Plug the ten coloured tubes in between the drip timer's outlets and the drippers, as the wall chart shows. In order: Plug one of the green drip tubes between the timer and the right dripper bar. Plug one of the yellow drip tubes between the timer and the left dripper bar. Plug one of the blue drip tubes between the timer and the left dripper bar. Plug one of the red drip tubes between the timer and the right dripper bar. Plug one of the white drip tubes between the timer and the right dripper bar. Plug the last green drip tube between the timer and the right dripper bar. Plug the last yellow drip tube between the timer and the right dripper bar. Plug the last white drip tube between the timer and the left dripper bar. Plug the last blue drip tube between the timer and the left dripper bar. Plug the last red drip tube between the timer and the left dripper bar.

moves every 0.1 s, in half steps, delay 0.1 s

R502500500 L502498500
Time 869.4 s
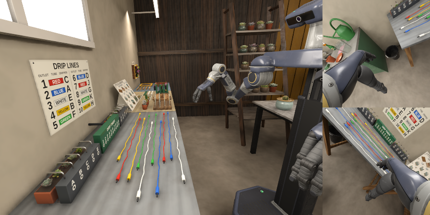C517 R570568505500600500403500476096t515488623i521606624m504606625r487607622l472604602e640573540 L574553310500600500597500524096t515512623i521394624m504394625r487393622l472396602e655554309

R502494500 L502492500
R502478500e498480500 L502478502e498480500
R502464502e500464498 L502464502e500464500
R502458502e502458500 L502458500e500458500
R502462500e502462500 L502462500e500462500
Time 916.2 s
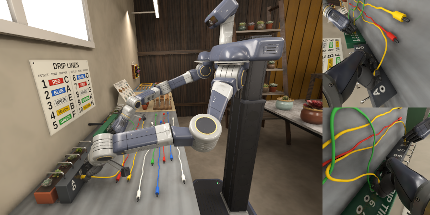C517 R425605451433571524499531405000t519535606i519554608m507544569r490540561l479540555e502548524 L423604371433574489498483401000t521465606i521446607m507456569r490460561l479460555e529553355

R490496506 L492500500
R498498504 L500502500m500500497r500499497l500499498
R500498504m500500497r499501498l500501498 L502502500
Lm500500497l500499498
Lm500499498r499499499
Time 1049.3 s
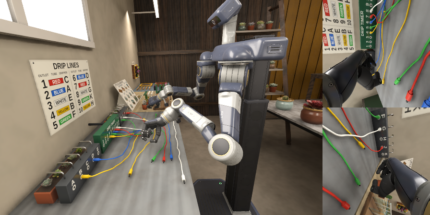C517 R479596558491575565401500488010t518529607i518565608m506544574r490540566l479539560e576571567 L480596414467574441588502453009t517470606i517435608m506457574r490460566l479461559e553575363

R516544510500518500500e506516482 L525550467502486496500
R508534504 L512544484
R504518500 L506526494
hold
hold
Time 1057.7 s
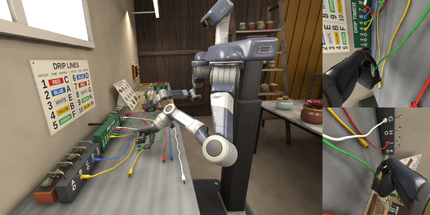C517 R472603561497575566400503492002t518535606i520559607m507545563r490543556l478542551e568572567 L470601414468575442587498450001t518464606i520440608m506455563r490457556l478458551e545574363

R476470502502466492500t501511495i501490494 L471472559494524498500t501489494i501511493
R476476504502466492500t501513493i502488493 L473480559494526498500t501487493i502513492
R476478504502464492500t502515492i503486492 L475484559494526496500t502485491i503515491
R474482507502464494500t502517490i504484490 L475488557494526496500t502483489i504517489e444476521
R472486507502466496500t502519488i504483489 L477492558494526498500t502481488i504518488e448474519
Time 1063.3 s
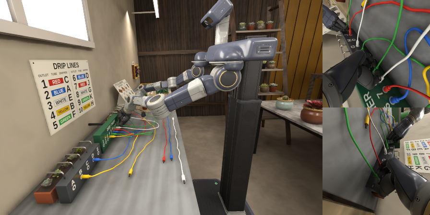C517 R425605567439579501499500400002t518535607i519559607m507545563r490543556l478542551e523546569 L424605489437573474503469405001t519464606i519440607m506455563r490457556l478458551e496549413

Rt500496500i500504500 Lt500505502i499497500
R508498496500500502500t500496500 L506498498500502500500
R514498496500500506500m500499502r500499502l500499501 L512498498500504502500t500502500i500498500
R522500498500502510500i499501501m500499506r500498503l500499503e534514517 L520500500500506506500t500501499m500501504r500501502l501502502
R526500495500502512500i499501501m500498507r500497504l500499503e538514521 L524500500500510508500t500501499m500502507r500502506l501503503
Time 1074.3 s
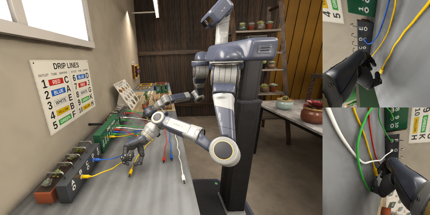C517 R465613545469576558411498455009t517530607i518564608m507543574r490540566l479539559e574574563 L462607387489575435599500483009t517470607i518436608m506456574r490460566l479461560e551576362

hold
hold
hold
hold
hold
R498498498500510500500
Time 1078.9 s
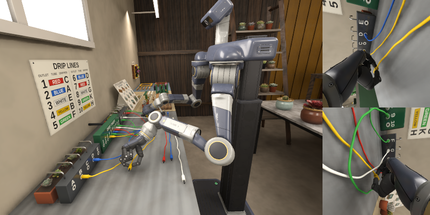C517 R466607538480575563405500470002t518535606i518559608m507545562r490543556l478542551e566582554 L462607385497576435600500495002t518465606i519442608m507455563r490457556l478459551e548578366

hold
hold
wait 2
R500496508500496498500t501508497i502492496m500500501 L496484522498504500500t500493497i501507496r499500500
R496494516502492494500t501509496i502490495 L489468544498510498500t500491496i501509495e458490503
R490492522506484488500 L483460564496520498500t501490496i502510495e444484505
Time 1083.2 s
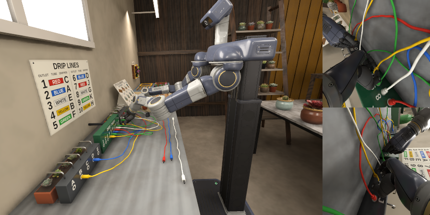C517 R431605541432574501498500400002t518535606i518558608m507545562r490543556l478542551e539557572 L430605497432570478499469405002t518465607i518442608m507455562r490456555l477458551e497551415

R502496496
hold
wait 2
R492500498502496492500 L496496496498500494500
R484500496502494484500 L488494498498498488500
R482496496500496488500 L486494498
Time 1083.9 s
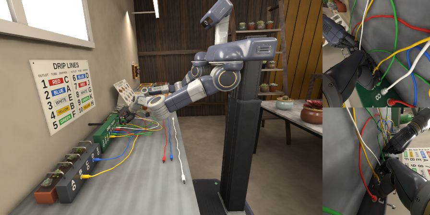C517 R430605541434575500500500400002t518535606i518558608m507545562r490543556l478542551e537556572 L430605497433571478498469405002t518465607i518442608m507455562r490456555l477458551e497550416

R488496498500498496500 L488498498
R492498498 L492498498502500500500
R494496498 L494496498
R492496498 L492496496
R490498498 L490498496
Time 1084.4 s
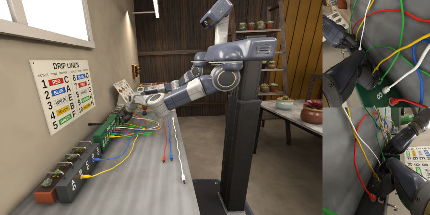C517 R427605540438579499502500400002t518535606i518558608m507545562r490543556l478542551e530553570 L426605497436574477498469405002t518465607i518442608m507455562r490456555l477458551e496548419

R486498498t499512494 L488498496500500500500
R486496498t499514492i502488493 L486496494t500488494i502512493m500500501r500501501l501501500
Rt500516491i503486492 L488498494t501486492i503514491
R494498498t500518489i504484490 Lt501484491i503515490
Rt500520488i504482489 Lt501482489i504517488
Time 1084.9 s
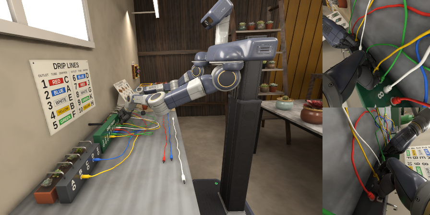C517 R425605541439579499502500400002t520535606i518558608m507545562r490543556l478542551e528552568 L424604497437574478497469405002t518465606i518442608m507455562r490457556l478458551e496548421

Rt500522486i504481488 Lt501480488i504519487
Lt502479487i504519486
Rt500516491i503486492 Lt501485491i503514491
R500498498t500505498i501495498 L498498494t500495498i501505498
R504498498t500499500i500501500 L502498494t500501500i500499500
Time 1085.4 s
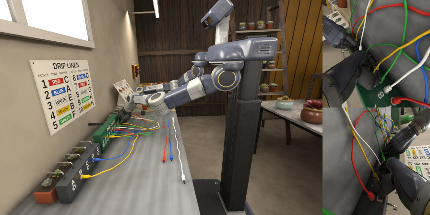C517 R425605541439579499502500400002t520535607i518558608m507545562r490543556l478542551e528552568 L424605497437574478497469405002t518465606i518442608m507455562r490457556l478458551e496548421

Rt500497500i500502500 Lt500503500i500498500
Rt500496500i499504500 L502498496t500504501i500496500
R508498498500500502500t500495501i499504500 L508498498500500502500t500504500i500496500
R514498498500502506500t500497500 L514498500500500504500t500502500
R522500498500504510500t499499500i500502500m500499505r500500503l500500503 L520502500500502508500i500498500m500501504r500501502l500501503
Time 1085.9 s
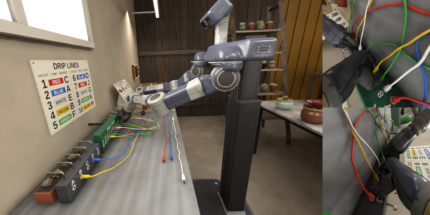C517 R425605540438578499502500400008t520531607i518562608m507545562r490543556l478542551e529553569 L424604497436574478498469405008t518469607i518438608m507455562r490457556l478458551e496548419

R526500495500506510500m500498507r500499504l500499503e538516511 L524502500500502508500t499500500i499499500m500502507r500502506e500504484
R518498496500504506500t498500500m500499508r500498507l501498506 Lm500502507r500500505l501502506
Rm500500506r500499504l500499503 L506498498500500502500m500500506r500501503
Rm500500505r499501503l500500503 Lm500500505r500500502l500500503
Rr500500502l500500502 Lr500500502l500500502
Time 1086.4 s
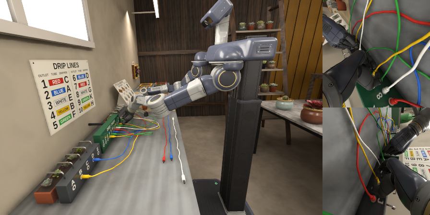C517 R429605540433574501498500400009t518530607i518564608m507543570r490541562l479540556e536556571 L428605497433571478498469405008t518470607i518436608m507457570r490458561l478461556e496549416

Rr500500502 Lr500500502
Lr500500502
Rr500499501l500500501 Lr500500502l501500501
Rr500499501 Lr500500502l501500501
Rt500505500i501495500r500499501l501499501 Lt500495500i501505500r500501502
R504500500 Lr500501501
Ri500495500 Li501505500
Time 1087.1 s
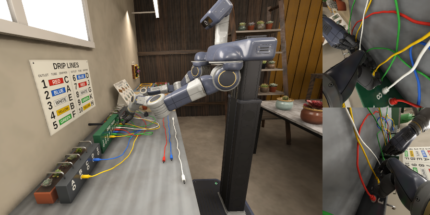C517 R429605540433574501498500400007t518531607i518563608m507543574r490540565l478539559e536556571 L428605497433570478498469405007t517469607i518437608m507457574r490459566l479461559e496549416

R504500498500500502500t500502500i500495500 Li500505500
Ri500495500 Lt500499500i500505500
R500496500t500502500i501495500 Lt500498500i500505500
Rt500503500i501495500 L500496500t500497500i501505500
R496496500t500499499i500499499 L496496500t500501499i500501499
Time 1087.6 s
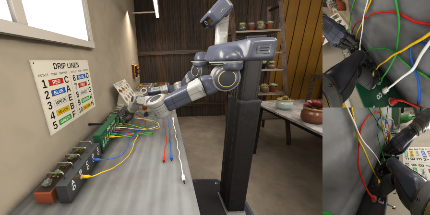C517 R429605540433574501498500400000t518535607i519555608m507543574r490540566l479539559e537556571 L428605497433570478498469405000t518464607i519445608m507457574r490460566l479461559e496549416

R490496500t500504497i501495497m500500499r500500499l500500499 L492496498t500495496i501506496m500500499r500500498l500500499
R486496498t501509495i502490494m500500497r500500497l500500498 L488498496t501490494i502510493m500500497r500500497l500500497
R486496498t501513494i503488493l501500497 L484498494t501487494i503512493r500500497
R482496500i502488493m500500497r500500497 L482498492m500500497r500500497l501499497
R478498502m500500497r500500497l501501497 L478498492m500500497r500500497
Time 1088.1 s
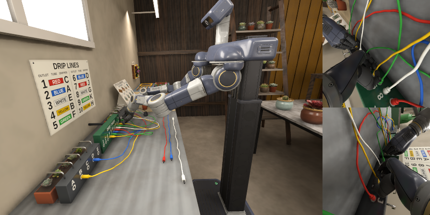C517 R428605540433574501499500400000t519535606i519554608m507543572r490540563l479539557e535556570 L427604498433571478498469405000t519465606i519446608m507457571r490460563l479461557e496549418

R478498502m500500497r500500497 L476498491m500500497r500500497l501499498
R478498502m500500497r500500497l500500498 L474498491m500500497r500500497l500500498
R480496502t499512493m500500497r500500497l500500498 L478498490
R482496502 L482498490t499487493m500500497r500499497l500500498
R492498502m500500497r500501498l500501498 L490500492
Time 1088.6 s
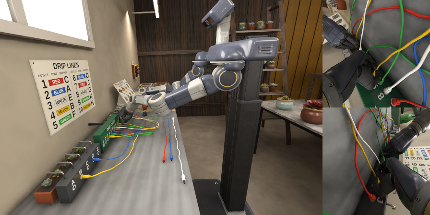C517 R426605540433575501499500400000t520535606i520554607m507543567r490540559l479539554e532556569 L426605498433571478498469405000t520465607i519446607m507457567r490460559l479460554e496548419

R500500502 L498500496
R500500502 L500500496m500499498r500499499l500499499
Rm500501499r499501499l500501499
hold
Lm500499499r499499499l500499499
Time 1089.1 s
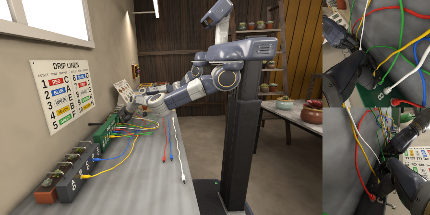C517 R426605540433574501499500400000t520535606i520554607m507543564r491541557l479540552e534556570 L426605498433571478498469405000t520465607i519446607m507456564r490459557l478459552e496549418

Rm500501499r500501500l500501500 Li502511494
Rt499507496i501494496m500500502r500500502l500499501 Lt498492495i501506496m500500503r500500502l500500501
Rt498500499i500504499m500498507r500499506l501498506 L498500494t498500498i500496499m500502507r500501504l501502505
Rt497495500i498510500m499499507r500499505l501498507 Lt498505501i499490500m499500508r500502508l501502506
R500498498t498493501i498510501m499500506r500498504 Lt498506502i499490501m499500507
Rt497492502i497508501m500501505r500499503l500500503 Lt498507503i499492501m500500505r500500504
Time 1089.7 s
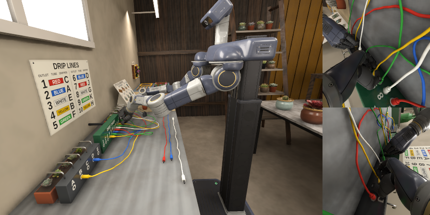C517 R426605541433574501498500400000t519536605i520558607m507543569r490541562l479539556e534556570 L426605497433571478498469405001t519465605i519442607m507456569r490459561l479460555e496549418

Rt499496501i499502500m500500504r500500502 Lt498504500i499498500r500500502l500500502
Rt500499500m500500502r500500502 Lt500500499r500500502
Rt500501500r500500502 Li500501500
Ll500501501
R504496498t500501500 L506494498
R508486498 L514478498
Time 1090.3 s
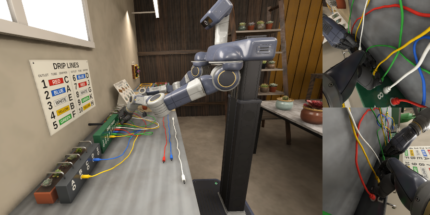C517 R426605541433574501498500400010t517529607i518565608m506543574r490540566l479539559e534556570 L425605497433570478498469405009t518470607i518436608m507456574r490460566l478460559e496549418

R514474498e508486514 L526460491500498500500
R522464498502504500500 L541452473502496502500
R530460497504512500500 L549454449502490502500
R538462495506520498500 L551470427502480502500
R546470493508526498500 L550484413504472504500e514520426
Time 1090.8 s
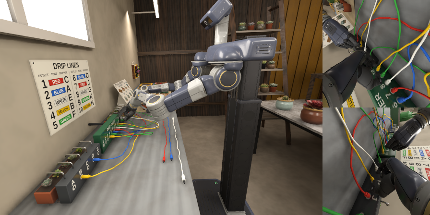C517 R430599541433574505494502400010t517530607i518565608m506543574r490540566l479539559e539553574 L433596492433570476502470405009t518470607i518436608m507456574r490460566l478461559e496549408

R550480493508530498500 L548490409504468504500
R552486491508534498500e537454531 L548494407504468504500
R554490491508536498500e526456523 L546496407506466504500
R556494489508534496500 L544496407506464504500
R554494489506536496500 L544498409504462504500
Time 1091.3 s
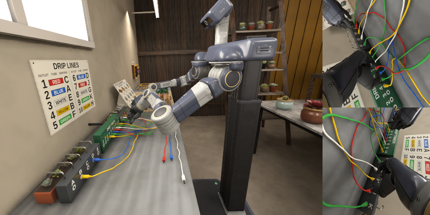C517 R444593540439574530466510406010t517530607i518565608m506543574r490540566l479539559e551544583 L446593467439569462530476408009t518470607i518436608m507456574r490460566l478461559e503556388

R550496491504538496500 L544498411504462504500
R548494493504538498500 L542498413504462506500
R548496493504538498500 L540500413504462506500e545524463
R548498493502538498500 L540500415504462504500e545522463
R548498493502536498500 L542502415504462504500e549522467
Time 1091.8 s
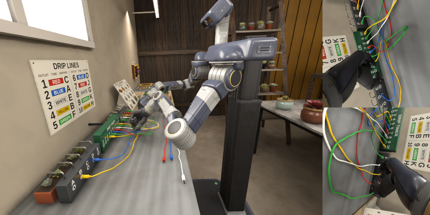C517 R458592538455574550437514424010t517530607i518565608m506543574r490540566l479539559e558553579 L458592443451569447561483422009t518470607i518436608m507456574r490460566l478461559e516565375

R550498493502536500500 L542502415504464504500e553522467
R550500493500536500500 L542502415506464504500e555520469
R550502493498536502500 L542502413506462504500e557518469
R550502491498536504500 L542502413504462506500e561512471
R552502491498538506500 L542502413504464506500e565508469
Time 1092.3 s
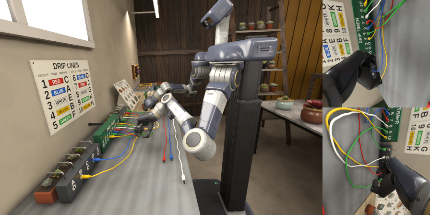C517 R471592537473574561417514446010t517530607i518565608m506543574r490540566l479539559e561565572 L469592422466571438582490444009t518470607i518436608m507456574r490460566l478461559e532571366

R554504493498536506500 L544504411504464504500e567504467
R554510493498534506500 L546506407504464504500e571498467
R552516493498534506500 L546508407504464504500e577490464
R548524493498534508500 L546514407506466504500
R544532493500532508500 L544520411504468504500
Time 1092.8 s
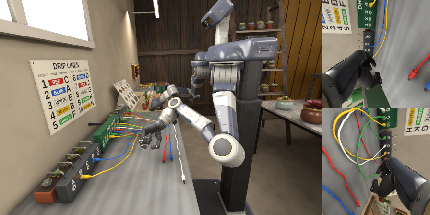C517 R487595535491575565402506480010t517530607i518565608m506543574r490540566l479539559e566574564 L483594394487573433597497477009t518470607i518436608m507456574r490460566l478461559e552570356

R534540495500526506500 L542532417504474502500
R522542498500520506500 L535544429504480502500
R512538498 L523548454502488502500e536466475
R506528500500504500500 L514544478e502466476
R502516502 L506524492e494480486
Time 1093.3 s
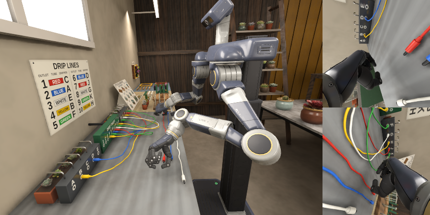C517 R495605534501575566400500501010t517530607i518565608m506543574r490540566l479539559e569577561 L493603374499576435600500499009t518470607i518436608m507456574r490460566l478461559e571563348

hold
L502498502
R504498500
hold
hold
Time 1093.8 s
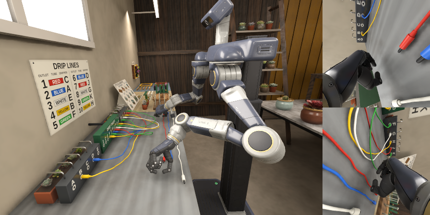C517 R495607534501575566400500502010t517530607i518565608m506543574r490540566l479539559e569577561 L493607373499575434600500499009t518470607i518436608m507456574r490460566l478461559e570560346

R500500502 L500500502
hold
hold
L500498500
B495500500
B482500500
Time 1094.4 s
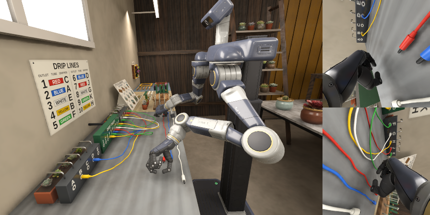C517 R495607534501575566400500502010t517530607i518565608m506543574r490540566l479539559e569577561 L493607373499575434600500499009t518470607i518436608m507456574r490460566l478461559e570560346

B467500500
B456500500
B455500500
B462500500
B477500500
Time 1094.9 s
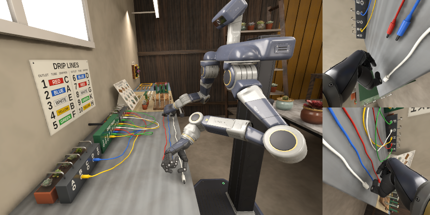C517 R514606534501575566400500502010t517530607i518565608m506543574r490540566l479539559e587576561 L512606373499575434600500499009t518470607i518436608m507456574r490460566l478461559e588560346

hold
hold
hold
R502498500
hold
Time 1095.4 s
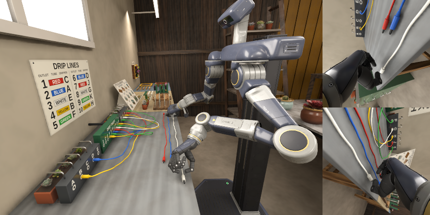C517 R517607534502575566400501502010t517530607i518565608m506543574r490540566l479539559e592577560 L515607373499576434600500499009t518470607i518436608m507456574r490460566l478461559e593560346

hold
hold
hold
hold
hold
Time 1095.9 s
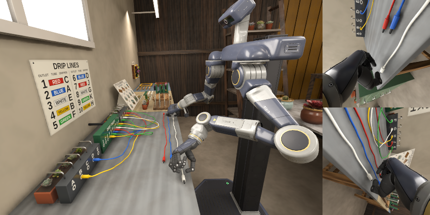C517 R518607534501575566400500502010t517530607i518565608m506543574r490540566l479539559e592577560 L516607373499576434600500499009t518470607i518436608m507456574r490460566l478461559e593560346

hold
hold
hold
hold
hold
R502508502 L502508500
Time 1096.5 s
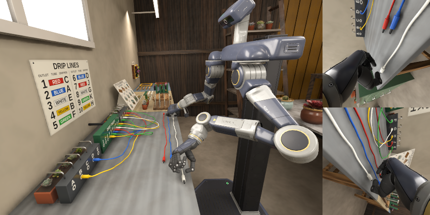C517 R518607534501575566400500502010t517530607i518565608m506543574r490540566l479539559e592577560 L516607373499576434600500499009t518470607i518436608m507456574r490460566l478461559e593560346

R504518502 L504518500
R504526502500498500500 L504524500
R502528500 L502528500
R500524500 L502524500
R500518500 L502518500
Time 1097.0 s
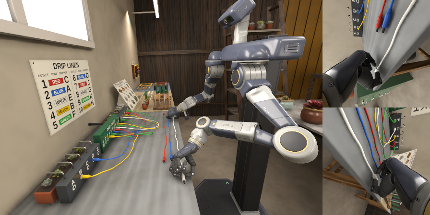C517 R518612534501575566400500501010t517530607i518565608m506543574r490540566l479539559e593576561 L516612373499575434600500499009t518470607i518436608m507456574r490460566l478461559e593561346

R502508500 L502510500
R502508500498500500500
R502508500
Rt501503499i500497499m500500499r500501499 Lt501499500i500502500
Rt501506498i501494498m500500497r500500497l500500497 Lt501496499i501504499m500500498r500500498l501500498
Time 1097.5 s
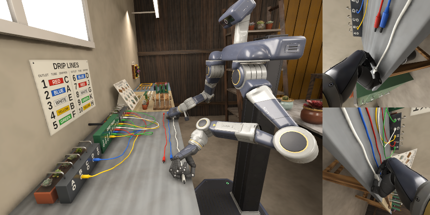C517 R518613534500576565400499501009t517530606i518565607m506543574r490540566l479539559e593575562 L517613373499575434600501499009t517470606i518435607m507456574r490460566l478461559e594561347

Rt502510496i502491496 Lt501492497i501508497m500500497r500500497
Rt502509497i502490497m500500497r500500497l501500497 Lt502490496i502511496m500500497r500500497l501499497
Rt501507498m500500497r500500497l501501498 Lt501492497m500500497r500500497
Rm500500497r500500497l501501498 Lt501493498m500500497r500500497l501499498
Rt501507497i501491497m500500497r500500497l500500498 Lt501492497i501508497m500500497r500500497l500500498
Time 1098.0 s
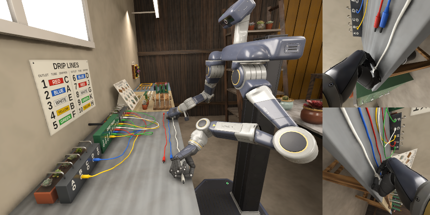C517 R518613534500576565400499501001t518536604i519561606m506544569r490540561l479540555e593575562 L516614373499575434600501499001t517464604i518440606m507456570r490460562l479460556e594562347

R502504500t501508497m500500497r500501497l500500498 L504504500i502509497m500500497r500500497l500500498
R502498498i501490497m500500497l500500498 L502498500t502492496i502510496m500500497l500500498
R504492498 L502492502m500500497r500499497l500499498
R504484498t502509495i502490495m500501498r500501498l500501498 L504484502
R502476500t501507497i501493497m500501498 L504474502t500494497i500507497m500499498r500499498l500499498
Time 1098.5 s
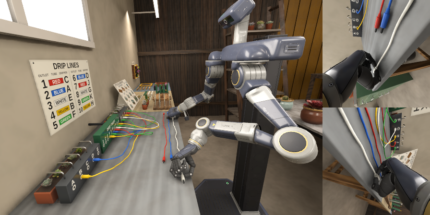C517 R518613534501576565400500501001t517536606i518560607m506544565r490541558l479540552e593576562 L516613373499576435600500499001t518464605i519440607m507456565r490459558l479459553e593562347

R502474498t501504498i501496498 L502472502t500497499i500504499m500499498r500499498
R502474496t500504498m500501499r499501499l500501499 L500476504l500499499
R502484498 L502486502r500499499
Ri501495498r500502499 L502494500t500495498i501505498r499498499
hold
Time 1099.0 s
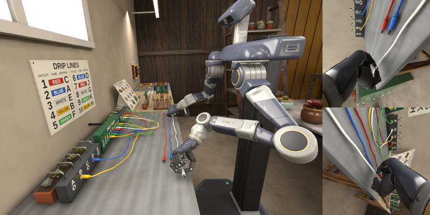C517 R518607533501576565400500501002t518536606i519560607m506545563r490542556l478542551e592576561 L517607373499576434600500499002t518465606i518441607m507455563r490458556l478458551e593561346

hold
L494510498
L488522496
L490528498
L498528500
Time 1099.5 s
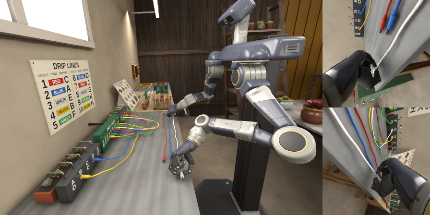C517 R518607533501576565400500501002t518536606i519560607m506545563r490543555l478542550e592576561 L515610373499575434600500499002t518465606i518441607m507455563r489457556l478458551e593561347

L502516500
L502504500
hold
hold
Lt500498499i500502499
Lt501500500i500501500
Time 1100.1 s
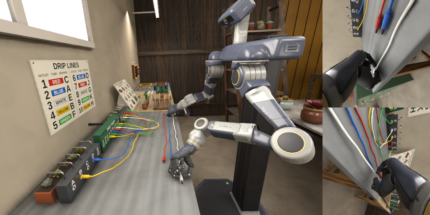C517 R518607533501576565400500501002t518536606i519560607m506545563r490543555l478542550e592576561 L515613373499575434600500499002t518465606i518441607m507455563r489457556l478458551e592562347

Lt500502500i500498500
Lt500503501i500497500
Lt500503500i500496500
Lt500503500
hold
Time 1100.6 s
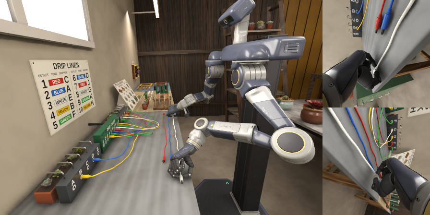C517 R518607533501576565400500501002t518536606i519560607m506545563r490543555l478542550e592576561 L514613373499576435600500499005t517467606i518439607m507455563r489457556l478458551e592562347

hold
hold
Li499498501
L502496500
L502490500
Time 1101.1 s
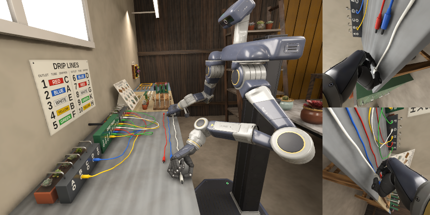C517 R518607533501576565400500501002t518536606i519560607m506545563r490543555l478542550e592576561 L515613373499576434600500499008t517469606i518437607m507455563r489457556l478458551e592562347

L502488498m500501503r500501502l500501501
Li500501500m500501506r501504503l501502505
Lm500500506r500501505l500501503
Lt500501501m500500506r500501503l501501505
Lm499500505r500500506l501501504
